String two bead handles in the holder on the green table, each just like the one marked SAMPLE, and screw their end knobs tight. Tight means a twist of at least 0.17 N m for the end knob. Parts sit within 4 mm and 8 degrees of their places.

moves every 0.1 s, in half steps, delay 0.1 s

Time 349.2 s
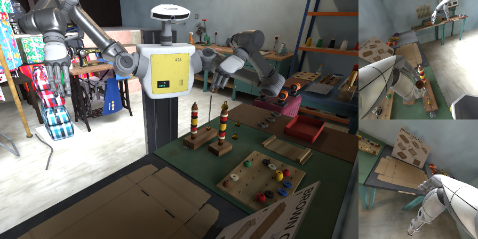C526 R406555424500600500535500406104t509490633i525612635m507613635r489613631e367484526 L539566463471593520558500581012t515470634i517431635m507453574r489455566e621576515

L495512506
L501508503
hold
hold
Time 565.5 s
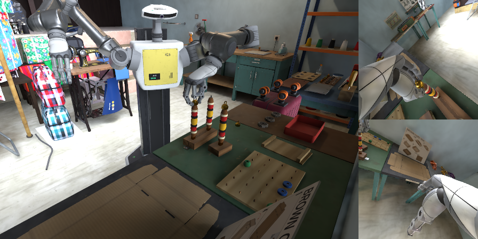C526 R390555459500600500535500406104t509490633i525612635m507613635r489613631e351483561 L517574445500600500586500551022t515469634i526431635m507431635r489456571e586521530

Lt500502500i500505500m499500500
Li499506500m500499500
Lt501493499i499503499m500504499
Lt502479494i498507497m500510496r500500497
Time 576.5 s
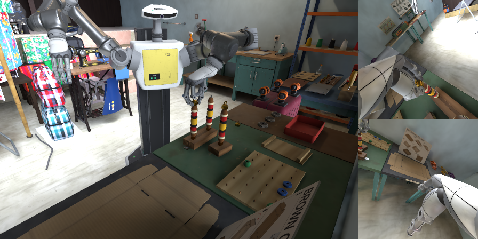C526 R390555459500600500535500406104t509490633i525612635m507613635r489613631e351483561 L518574445500600500591500541016t516465634i526434636m507432635r489457569e585524528

Lt503470488r500500497
Lt503470488m500515494r500500497
Lt503470487r500499497
Lt503470487m500515493r500499497
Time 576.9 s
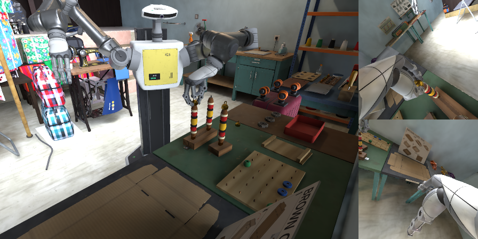C526 R390555459500600500535500406104t509490633i525612635m507613635r489613631e351483561 L517574445500600500591500541015t516465634i526435635m506433635r489457566e585524528

Lt503470487r500499497
Lt503470488
Lt503470488r500499498
Lt503470488
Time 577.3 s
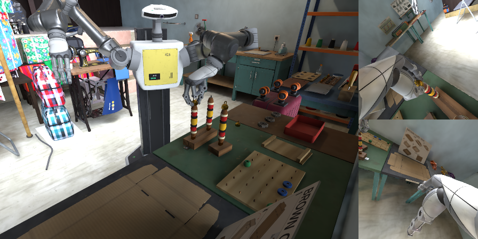C526 R390555459500600500535500406104t509490633i525612635m507613635r489613631e351483561 L517574445500600500591500541015t516465634i526435636m507433635r489455561e585524529

L501498503500506500500t503470487r500498499
L501498503497518501500t503470487
L502498501497530501500t503470487
L504498502500538500500t503470488
L501498503500542500500t503470488
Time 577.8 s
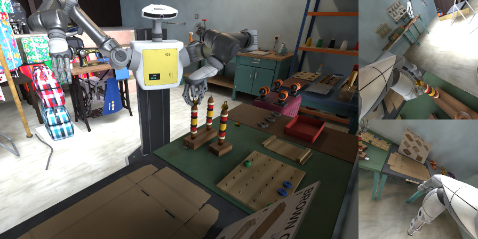C526 R390555459500600500535500406104t509490633i525612635m507613635r489613631e351483561 L518574445500600499595501530015t516465634i526435636m507433635r489453560e584526527

L501498503500542500500t503470488
L501498503500534500500t503470487
Lt503470488
Lt503470488i497518493m500513494
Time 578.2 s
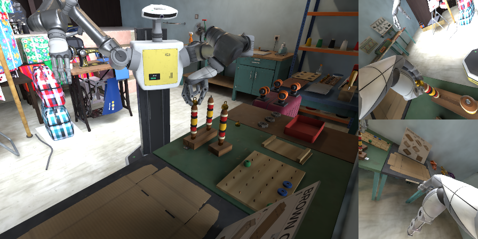C526 R390555459500600500535500406104t509490633i525612635m507613635r489613631e351483561 L518574445499600499600501503015t516465634i526434636m506434635r489453560e578531522

L500498504501502498500t503470488
Lt503470487
Lt503470487
L501498503500508500500t503470487e489500495
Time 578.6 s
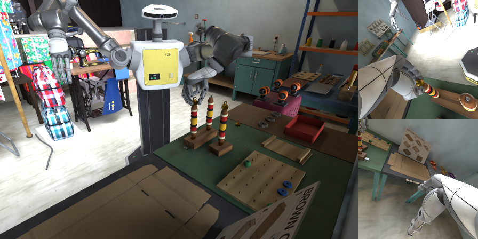C526 R390555459500600500535500406104t509490633i525612635m507613635r489613631e351483561 L518574445500600500600500501015t516465634i527433636m507435634r489453560e577531521

L503498504500520500500t503470487e477502484
L501498503500530500500t503470488
L501498503500532500500t503470488i496520492m499511495
L501498503500526500500t503470488
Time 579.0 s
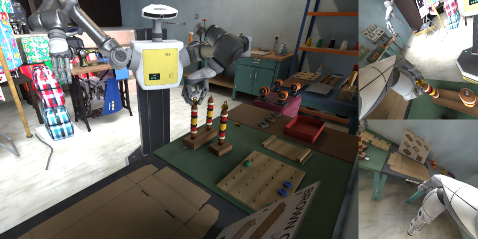C526 R390555459500600500535500406104t509490633i525612635m507613635r489613631e351483561 L518574445500600500599500489014t516465634i527433636m507435634r489453560e574531519

Lt503471488m499508496
Lt502474489i495520492m500505497
Lt503471487i495522491m500506497
Lt503471487
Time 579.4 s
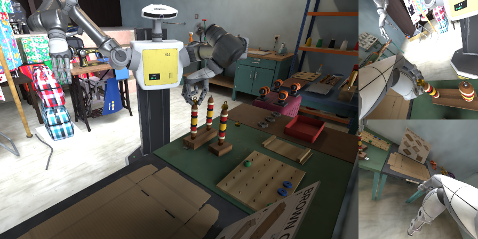C526 R390555459500600500535500406104t509490633i525612635m507613635r489613631e351483561 L518574445499600500598501478013t516464634i527432636m506438633r489453560e571532516

Lt503471488
Lt502471488
Lt501485495i498512496m500503498
Lt500500499i499500500m500501500
Lt500501500i500499500m500499500
hold
Lt500499500i500499500m500499500
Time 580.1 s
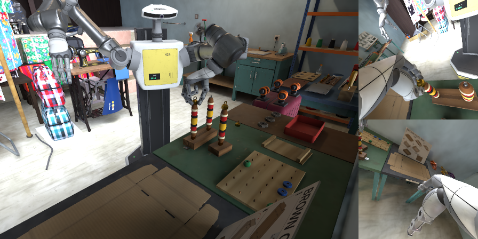C526 R390555459500600500535500406104t509490633i525612635m507613635r489613631e351483561 L518574445499600500598501478016t516466633i527431636m506437633r489453560e571532516

Lt500500499m500498500
Lt499504499i499495499m500494500
Lt499506500m500491501r500502505
Lt499505501i499497499r500503507
Lt500502501i500501500r500502508
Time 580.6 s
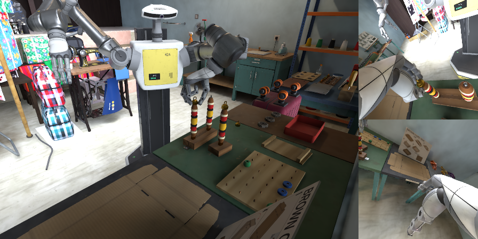C526 R390555459500600500535500406104t509490633i525612635m507613635r489613631e351483561 L518574445500600500598500478025t515470633i526426636m506431634r489454561e571532516

L501498503500494500500i500502500m501499501r500501506
L501498503500484500500
L502498505498464499500r500500502e534488521
L502498505498442499500r500500501
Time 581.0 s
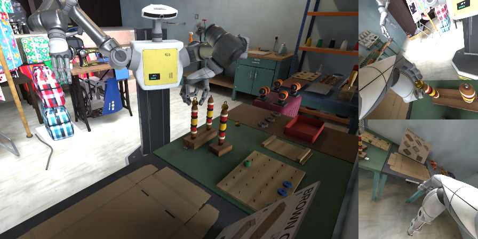C526 R390555459500600500535500406104t509490633i525612635m507613635r489613631e351483561 L518574445500600500598500483028t515472634i526427636m507427635r489456570e572532517

L502496505497428501500r500500501
L500496504499424502500e550462548
L498496504498440504500
hold
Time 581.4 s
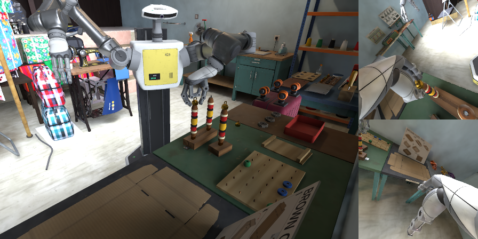C526 R390555459500600500535500406104t509490633i525612635m507613635r489613631e351483561 L518574445501600500596499528028t515472634i526427635m507427635r489456571e583526526

L501498503497492501500
hold
hold
hold
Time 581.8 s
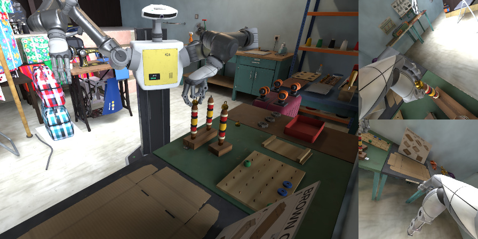C526 R390555459500600500535500406104t509490633i525612635m507613635r489613631e351483561 L517574445500600499591500541028t515472634i526427635m507427635r489456571e585524529

L501496503
L501496503
hold
hold
